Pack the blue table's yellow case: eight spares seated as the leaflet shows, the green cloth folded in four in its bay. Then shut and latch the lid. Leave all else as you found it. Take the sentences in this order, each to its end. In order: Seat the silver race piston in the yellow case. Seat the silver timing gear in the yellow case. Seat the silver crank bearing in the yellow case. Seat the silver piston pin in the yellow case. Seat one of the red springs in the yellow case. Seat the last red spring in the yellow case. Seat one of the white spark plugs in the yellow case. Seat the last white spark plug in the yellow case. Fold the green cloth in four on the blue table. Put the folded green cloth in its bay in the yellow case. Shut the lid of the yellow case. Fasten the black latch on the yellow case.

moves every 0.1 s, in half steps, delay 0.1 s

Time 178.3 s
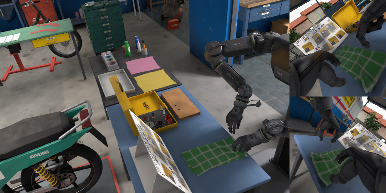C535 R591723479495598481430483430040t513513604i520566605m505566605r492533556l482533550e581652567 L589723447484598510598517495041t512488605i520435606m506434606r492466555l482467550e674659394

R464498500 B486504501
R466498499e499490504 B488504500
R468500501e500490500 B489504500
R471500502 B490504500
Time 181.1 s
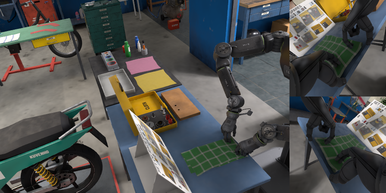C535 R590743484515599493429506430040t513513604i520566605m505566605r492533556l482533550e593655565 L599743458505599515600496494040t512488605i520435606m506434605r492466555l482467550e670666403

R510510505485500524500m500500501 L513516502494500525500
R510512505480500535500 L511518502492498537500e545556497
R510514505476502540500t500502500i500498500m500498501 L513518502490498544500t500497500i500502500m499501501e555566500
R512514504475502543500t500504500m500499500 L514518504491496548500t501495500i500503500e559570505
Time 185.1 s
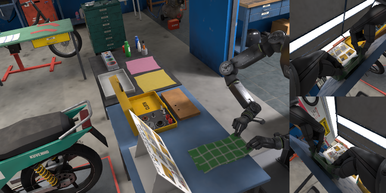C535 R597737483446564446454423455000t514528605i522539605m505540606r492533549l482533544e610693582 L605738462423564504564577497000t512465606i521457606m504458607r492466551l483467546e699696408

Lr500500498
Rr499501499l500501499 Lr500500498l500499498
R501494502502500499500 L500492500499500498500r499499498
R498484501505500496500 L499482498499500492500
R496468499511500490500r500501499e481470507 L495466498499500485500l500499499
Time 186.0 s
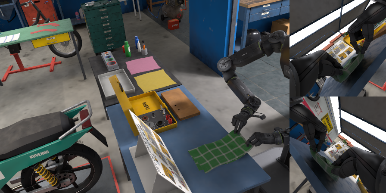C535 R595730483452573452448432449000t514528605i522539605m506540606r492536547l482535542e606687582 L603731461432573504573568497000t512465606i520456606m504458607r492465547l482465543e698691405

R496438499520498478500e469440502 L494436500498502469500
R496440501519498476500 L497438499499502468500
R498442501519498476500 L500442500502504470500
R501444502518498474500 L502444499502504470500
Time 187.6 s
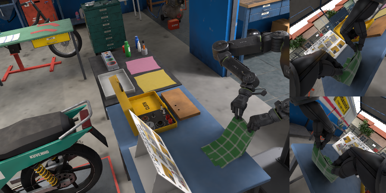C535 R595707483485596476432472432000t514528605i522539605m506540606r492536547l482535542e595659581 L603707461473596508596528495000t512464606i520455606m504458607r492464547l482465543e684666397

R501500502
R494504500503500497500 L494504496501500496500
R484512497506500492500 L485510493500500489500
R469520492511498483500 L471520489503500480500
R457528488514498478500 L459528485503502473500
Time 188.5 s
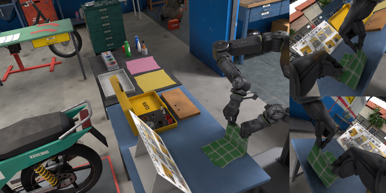C535 R586713480503599486429492430000t514528605i522539605m506540606r492536547l482535542e594657577 L594714458492599512600508495000t512464605i520455606m504458607r492464547l482465543e677664399

R414528473514500478500 L416528472506500475500
R412534472512500479500 L413534471505500477500e426498548
R416546472510500481500 L418546472505500477500e428504553
R424554476510500481500 L425554474503500480500
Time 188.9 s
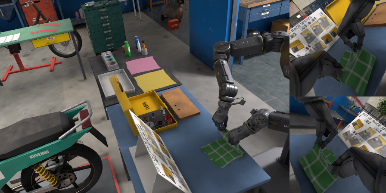C535 R573719475516599494429507430000t514528605i522539605m506540606r492536547l482535542e593654569 L581719454507599516600494494000t512464605i520455606m504458607r492464547l482465543e666663405

R436558482508502487500 L437556478503500484500
R448552485507502489500 L449552482502498489500
R458550489 L460546484501498491500
R465546491504500494500 L466544489500500494500
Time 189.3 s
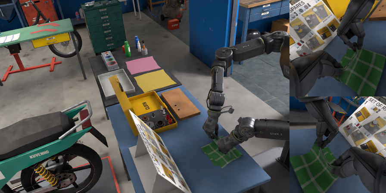C535 R563727472524597498430516430000t514528605i522539605m506540606r492536547l482535542e594659558 L571728450517597518599484494000t513464605i520455606m504458607r492464547l482465543e656665413

R468546492 L471544489500500494500m500513493
R469544492503500497500 L471544489
R472540493503500497500 L473542488499500496500
R477536495 L476536492499500496500t502478491
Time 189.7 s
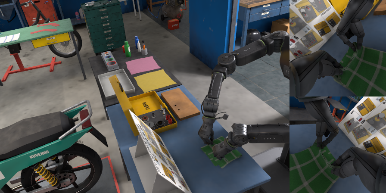C535 R558735470527596500430519431000t514528605i522539605m506540606r492536547l482535542e597665550 L566735449520596518598481495000t513464606i520455606m505458607r492464547l482465543e651669420

R484524497t501516494i497496498m499495496r500500501l500500501 L485522495t501485495i498508497m499507495r500500501l500500501
R492514501502500499500t500505498i498507501m500506499r500498505l500499503 Lt500500498i500498499m500496497r500501505l501501505
Rt499497499i499512500m500513499l501498506 Lt499510499i500491499m500489498r500503506l500501504
Rt499495499i500515500m499514499r500498507l500499504 Lt499513499i500489499m501489498r500501506l501502506
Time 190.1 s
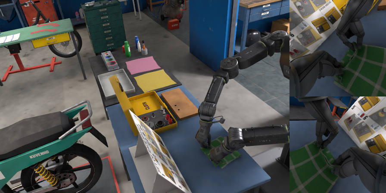C535 R555739469528596501431521431001t514530604i521543605m506543605r492535550l482534544e599669544 L563739447522596518598479495000t514464605i521452607m505455606r492465550l482466545e648672426

Ri499512500m499511500 Lt499513499i499492499m501490500
Rt499497500i499505500m500504500l500500501 Lt500506499i500497499m500496500r500499503
Rl500500501 Lt500501500i500501500r500500502l500500501
Rt500496501i500502500m500503500 L501498502501500502500t500503500i500498500m500498500
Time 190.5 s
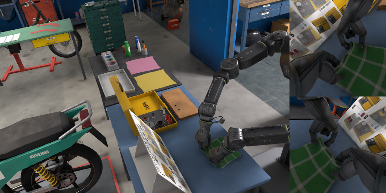C535 R555739469528596501431521431018t513524604i520555605m505555605r492533555l482533548e599669544 L563739447522596518598479495019t513476604i520445605m505445605r492466555l483468550e648672426

R496494499498500505500t500495500i500504500m500505500l500500501 L493496498499500504500t500505500i500496500m500496500
R488492496495500510500t500495500 L485492495500500511500t500505500
R476488493491500516500t500497500 L476490492497500516500i500497500
R469488492490500519500i500501500l501500501 L471488489497500520500
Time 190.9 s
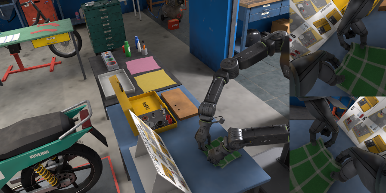C535 R553738468525597500430518431026t512520604i520559605m505559605r492533555l482533549e599669544 L561739447519597518598482495027t513480604i520441605m505441605r492466556l482467550e647672427

R467486490488500519500 L469486490495500523500
R467484490488500519500 L469484490495500523500
R474478492488500521500 L476478492493500524500
R484466497487500524500e487480524 L483466493494500525500
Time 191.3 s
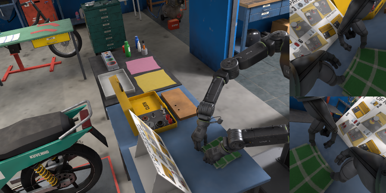C535 R547737466515599493429506430028t512519604i520559605m505560605r492533555l482533550e599669544 L555737445507599516600494495028t513481604i520440605m505441605r492466556l482467550e647672427

R504442505485500529500 L504442499492500531500e529474445
R528422513483500529500t500497500i500503500m500503500 L526422508493500534500t500503500i500497500m500496500
R561424523483500525500t500494500i500506500m500506500 L560424521494500530500t500506500i500494500m500494500
R589442530489500517500 L587440531497500522500m500494500
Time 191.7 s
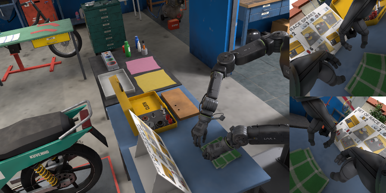C535 R547728467500599486429490430030t512518604i520561605m505561605r492533555l482533550e596663551 L555728444490599511599510495031t513482604i520439605m505439605r492466556l482467550e651669420

R610466535493500509500 L610466540
R622484539 L621486542
R629496541e506516572 L629498546
R631502545e509520561 L631502545
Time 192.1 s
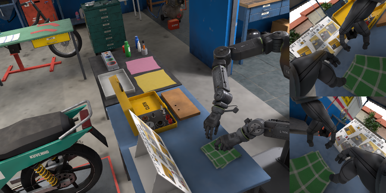C535 R564722472494598481430482431040t512513604i520565605m505566605r492533555l482533550e594661567 L571722450483598510598518495040t512487604i520434605m505434605r492466556l482467550e664669408

R627504542e510520552 L628504544
R618504541e510522541 L618504541
R596504532e509518525 L596504532
R568504525 L570504524
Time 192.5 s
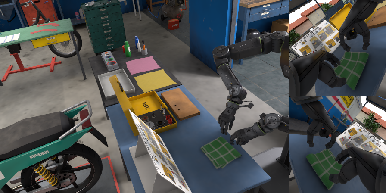C535 R583722479494598481430482431040t512513604i520565605m505566605r492533555l482533550e596665576 L591723457483598510598518495040t513487604i520434605m505434605r492466556l482467550e676672402

R541502515 L541502515
R520502508
L508500504
hold
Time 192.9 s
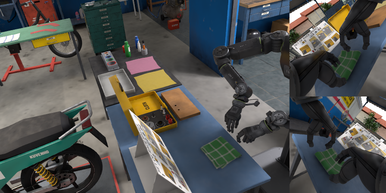C535 R590723481494598481430482431040t512513604i520565605m505566605r492533555l482533550e597666579 L598723460483598510598517495040t513487604i520434605m505434605r492466556l482467550e681673400

hold
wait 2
R492508503502500495500 L496508499501500496500
R482518502505500490500 L487518498501500491500
R463534504510500481500 L473536497503500480500
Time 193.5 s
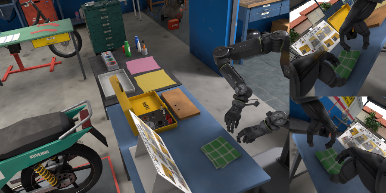C535 R590723481496598482430484431040t512513604i520565605m505566605r492533555l482533550e597666578 L598724460485598511599516495040t513487604i520434605m505434605r492466556l482467550e681673400

R450548507515498476500 L462548494505500473500e447492523
R443556507516498473500 L457556492506500468500
R447556506514498474500 L461558493506500470500
R463556504 L473558495
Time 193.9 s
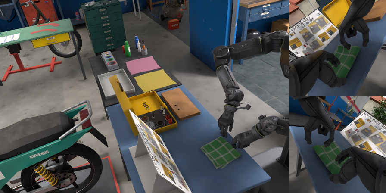C535 R582731482509599490429499429040t512513604i520565605m505566605r492533555l482533550e596665576 L592732458499599513600501495040t513487604i520434605m505434605r492466556l482467550e674672403

R480554503506500492500 L487556498503500490500
R494550502 L497550499
R503540503 L503540501
R515526505e503514497 L512526504
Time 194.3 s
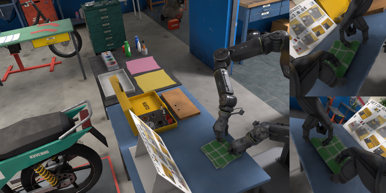C535 R579740482515599493430505429040t512513604i520565605m505566605r492533555l482533550e596667572 L590741458506599515600495494040t513487604i520434605m505434605r492466556l482467550e669674407

R529512509e502508506 L522512507
R541504515e503506516 L536508513
R551502518e505510520 L543508514
R551502518m500500501e505510521 L543508514m500499502
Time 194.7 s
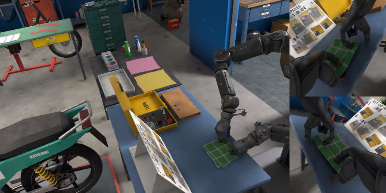C535 R583742484514599493430505429040t512513604i520565605m505566605r492533555l482533550e596669573 L592742459505599515600496495040t513487604i520434605m506435604r492466556l482467550e670676407

R546504516498502501500e507512519 L541508513498500501500
R534506511493500511500 L531510508497500510500
R522508509486500522500 L523514505493500524500m499500502
R515512507480500535500 L516516503492500537500m499500502
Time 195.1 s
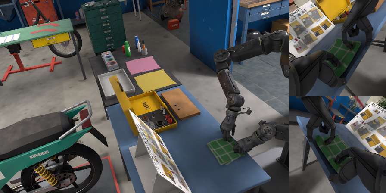C535 R589743486511599491429501429040t512513604i520565605m505566605r492533555l482533550e598671577 L598743461501599514600500495040t513487604i520434605m506434604r492466556l482467550e674677405

R513512506476502540500t500502500i500498500m500498501 L516518503490498544500t500498500i500502500m500501502
R515514505475504543500t501505500m500498500 L517520505491498548500t500496500m500501501
R516514503475504543500t500502500 L517520507491496548500t501491500i500504500m500504500r500500498l500500498e562562514
R518512502473504544500t500502500 L517518507492496549500t500492499e562564520
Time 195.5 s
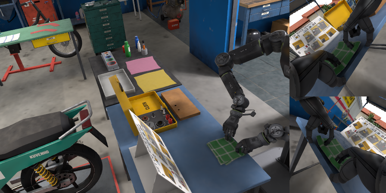C535 R590744486489597479431477431037t513515604i520564605m506566605r492533555l482533550e602680582 L599744461477597509597524495039t513486604i520436605m505432605r492466556l482467550e683685405

R516512503473504544500t500507499i500496500m500495500r500500499l500500499e545564520 L516516509492496549500t500491499i499504500m500506499r500500497e562564527
R517510505470504542500t501513498i500493499m500493499r500500497l500500498e547560517 L516516509495496551500t500491498i499505499m500507499l501500498e565564534
R517508505468504541500t500503500i500496500m500496500r500501500l500500501e547556513 L515514507497496550500t500491498i499506499m500507499r500500498
R516508503467502537500t500497500i500496500m500495500r500500501 L515512507498498549500t500495500i500504500m500505500r500500498l501499498
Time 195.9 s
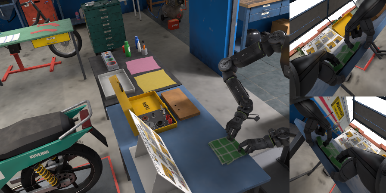C535 R592746486467588465438452438027t513521604i520560605m506562605r492533554l482533548e609690586 L600746462451587504587549495031t513480604i519438605m505435604r492466553l482467548e693695409

R516506503468502535500t500499500i500500501m500499500l500500501 L513510506500498547500t500497500i500503500r500500498
R514506504470500530500t500507499i500497499m500497499r500500499l500500499 L513508506502500542500i500503500m500504500r500499499l500499499
R514504504473500526500t501510499i500497499m500497499r500500497l500500498 L513506506502500535500t500497500i500504500m500504500r500499499
R511500502480500520500t500501501i500495500m500496501r500500501l500499500 L511502507501500527500m500504499
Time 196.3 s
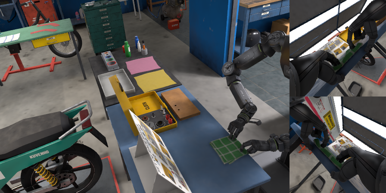C535 R594746486451573452449432448023t513523604i520558605m506559605r492534555l482533549e616698587 L602747463431573504572569496026t513477604i520440605m505438605r492466551l482466546e702703415

R511498500486500514500t500501501m500497501r500500501 L509500507501500521500t500497499i500504499m500504499
R508496499492500507500t499495501m500496501r500500502 L506496506t500496499i500505499m500505499
R506494500495500504500i500495500m500495500l500500501 L506494504t500495499i500505499m500505499
R506490500i500494500m500494500 L506490504t499503502i500500501m500500501r500501505l500501504
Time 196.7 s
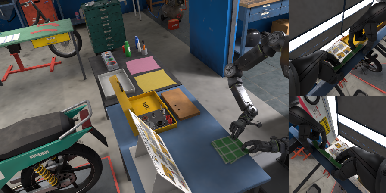C535 R595746486446565446454424454019t513524604i520555605m506555606r492534555l482532550e619701587 L603747464424565504565576497019t513473603i520443605m506441604r492465550l482466546e704706418

R506486500m500494500 L506486504t499502502i500503501m500503501
R504482501i500494500m500494500 L504482505t499501502i500503501m500503501
R504480501i500494500m500494500 L503480503t500496500i500506500m500505500
Ri500494500m500494500 L503484503t500495500i500507500m500505500
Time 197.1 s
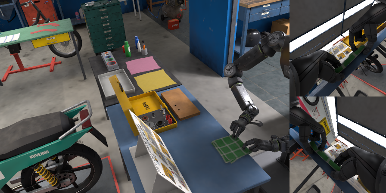C535 R596744486446564446454423455014t512521604i520548606m506548606r492534556l482533550e619701588 L603745465424564504564577497016t513474605i520446606m506444605r492466555l482467550e705705417

R502490499i500494499m500494499 L503488501t500494500i500507500m500505500
R502488499i500494499m500494499 L503488501i500506500m500505500
R502482499i500494499m500494500 L500482500t500495500i500507500m500505500
R503472501t501507499i499498499m499498499e489486504 L500472500t500493500i500508499m500506500
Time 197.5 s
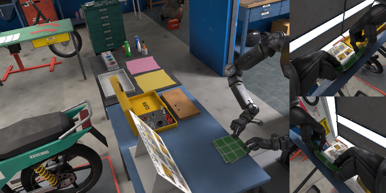C535 R596742486446564446454424455008t512521604i521542605m506541605r492534556l482533550e619700588 L603743465424564504564577497006t512470605i520452606m506450605r492466555l482467550e705705417

R501466502t501514497i498496498m499496497r500500498l501501498 L502466499t500492500i499509498m500506500
R501472502t502521494i497494497m499493495 L503472501t501492499i499509497m500506499
Ri497492497r500500497 Lt502495498i498505498m500507499
Rt501517494l500500498 Lm499507499
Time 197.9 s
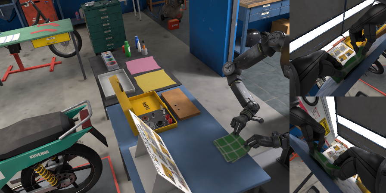C535 R596737486446564446454424455001t514526604i520541605m506539604r492534554l482533549e618698589 L603738465424564504564576497002t511469606i522455607m506454606r492466555l482467550e706703415

Rt501518494i497491496m498493496r500500498l500500498 Lt501495498m499508499
Ri498490496m498492496r500500498 Lt501482496i498507498m499505497
Rr500500498l500500498 Lt502475493i497510497m499507495r500500498l500500498
Rt501519494r500500498 Lt503470490i496513496m499509493
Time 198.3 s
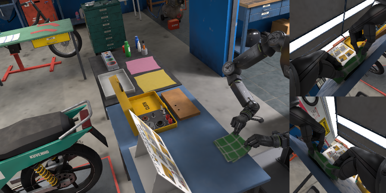C535 R596737486446564446454423455000t514526604i521540605m505539605r492534552l482533547e617698589 L603738465424564504564577497002t512469606i522454607m506456607r492466555l482467550e706703415

Rm499491495r500500498l500500498 Lm498512493r500500497l501500498
Rr500500498 Lt503473490l501499498
Rt500520493m499491495r500501498l500501498 Lr500500498
Rt500521493 Lr500500498l500500498
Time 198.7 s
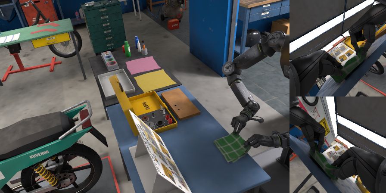C535 R596737486446564446454423455000t514526605i522539605m505538605r492533549l482534544e617698589 L603738465424564504564577497000t511466606i521454607m501454607r492466552l483467547e706703415

Lr500500498l500500498
Rr499501499l500501499 Lr500500498
R501498502 L500496500r500500498l500500498
R493486498504498499500 L495486498499498498500r500500498
R483472495507496495500r500501499 L485472495499498492500l500499498
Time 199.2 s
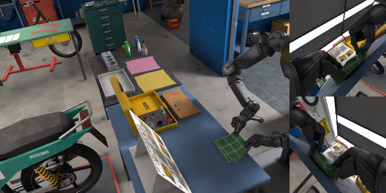C535 R596737486446564446454424455000t515526605i522539605m506538605r491535547l482535543e617698589 L603738465424564504564577497000t511466606i521454607m500454607r492466549l482467544e706703415

R469450490511494490500 L473450490499494485500r499499499l500499499
R457434488514492486500 L462432488499492479500e455468474
R448422485517492483500r500501500 L455420488500492475500l500499499e438460469
R444416486519490483500 L452416490499492473500r500499499e428454470
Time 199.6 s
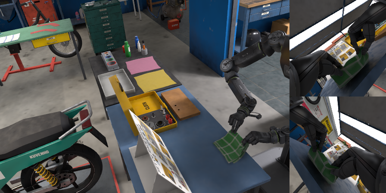C535 R591730484451570448452429449000t515526605i522539605m506538605r491536547l482535543e614693590 L599730463429570501570571499000t511466606i521454607m500454607r491466548l482466543e703701413

R440414492521490482500 L447416495501492472500e420454477
R437414497519492483500 L443418501501494474500r500499499e412452486
R429412508517494481500 L432416511501498474500r500499499
R418410521515498482500 L420412520502502476500
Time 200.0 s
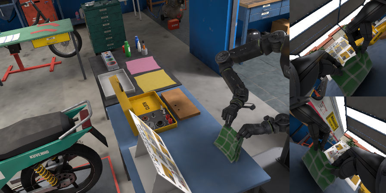C535 R581717482461580455448440439000t515526605i522539605m506538605r492536547l482535543e605680590 L590717462440580499580560502000t511466606i521454607m500454607r492465547l482465542e690694409

R409408530515500482500e469384520 L409408530502504476500
R403410537516502484500 L403408537503506478500
R400410542516502484500 L400410540503506478500
R400410542515502482500 L400410540503506478500
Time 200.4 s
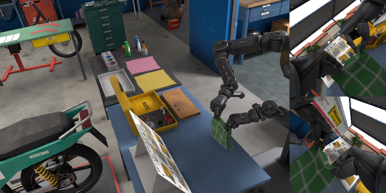C535 R567703487469587462443451434000t515526605i522539605m506538605r492536547l482535543e600663593 L575704466451587501587549501000t511466606i521454607m500455607r492464547l482465542e673685411

R406412540515502482500 L403412539503506480500
R412418538514504485500 L411418536504504482500
R428430532511502488500 L427432528503504484500e426434548
R447448523507502491500 L446450521502502489500
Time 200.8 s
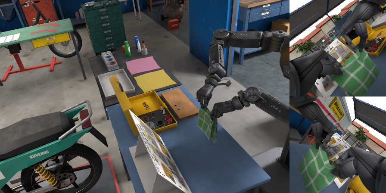C535 R552691493478592469438462432000t515526605i522539605m506538605r492536547l482535543e598646593 L560691473462592504592538499000t511466606i521454607m500455607r492464547l482465542e655675418

R471466514 L468468511
R487482507
hold
hold
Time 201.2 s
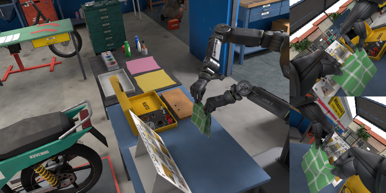C535 R546685496480594471436465431000t515526605i522539605m506538605r492536547l482535543e598638593 L555686475466594505594534498000t511466606i521454607m501455607r492464547l482465542e648668423

hold
hold
hold
B501498500
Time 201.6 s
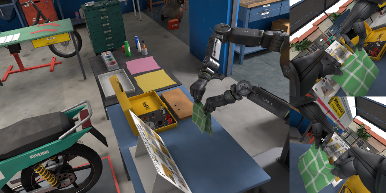C535 R546685496480594471436465431000t515526605i522539605m506538605r492536547l482535543e598637592 L554686475466594505594535498000t511466606i521454607m501455607r492464547l482465542e648668423

B503493500
B507485499
B511476498
B515467498
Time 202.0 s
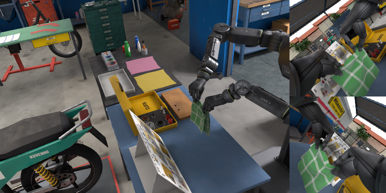C535 R544684498480594471436465431000t515526605i522539605m506538605r492536547l482535543e596637595 L552685477465594505594535498000t511466606i521454607m500455607r492464547l482465542e646668426

B518459498
B521453497
B524447497
B526443497
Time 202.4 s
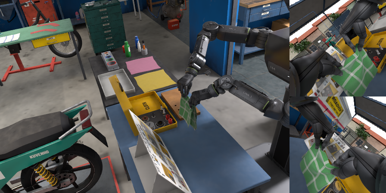C535 R529685513480594471435465432000t515526605i522539605m506538605r492536547l482535543e584637607 L538686493466594505594535497000t511466606i521454607m500455607r492464547l482465542e633668438

B528438497
B529435496
R503502503 B530433496
B530433496
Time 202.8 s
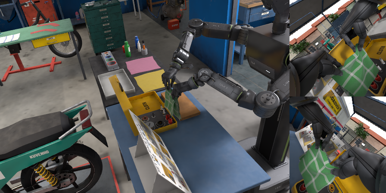C535 R509685535480594472435465432000t515526605i522539605m506538605r492536547l482535543e566637628 L517686514466594506594535496000t511466606i521454607m500455607r492464547l482465542e613668458

B530433496
B530435496
B529438496
B527441496
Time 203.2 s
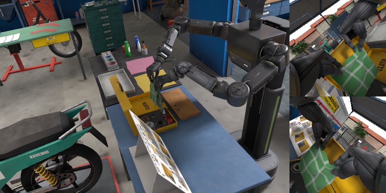C535 R488685559479594472434465433000t515526605i522539605m506538605r492536547l482535543e546637651 L496686538466594506594535495000t511466606i521454607m500455607r492464547l482465542e590668480

B524445497
B522451497
B519458498
B516465498
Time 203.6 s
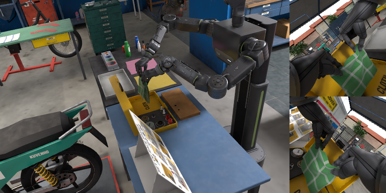C535 R471685578479594472433465434000t515526605i522539605m506538605r492536547l482535543e529637670 L479686557466594506594534494000t511466606i521454607m501455607r492464547l482465542e572668499

B512473498
B508482498
B504490499
hold
